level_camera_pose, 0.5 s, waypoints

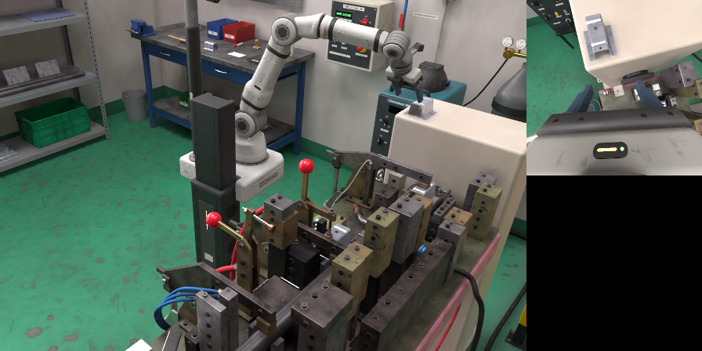R 516 582 1541, 41 86 32, 63 -2 -77, 80. Base. Camera 1933, 1 51 86, 100 -2 0
R629645635541586532563498423080 B500500500

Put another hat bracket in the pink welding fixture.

R650657668533586538576500435080
